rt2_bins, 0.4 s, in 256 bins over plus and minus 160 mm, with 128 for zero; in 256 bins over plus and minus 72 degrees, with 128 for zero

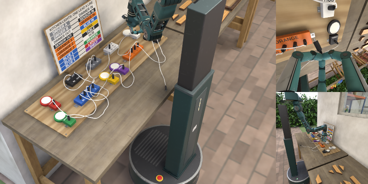R 408 -239 135, -26 -38 -89, -49 -74 46, 0, tips 0 -5 136, 6 4 138, -7 4 138. Base. Camera -622 1167 1346, 42 -56 -71, -80 -61 1

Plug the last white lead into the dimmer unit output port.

0 190 175 117 122 144 175 202 128 128 128 128 128 127 128 128 127 128 128 128
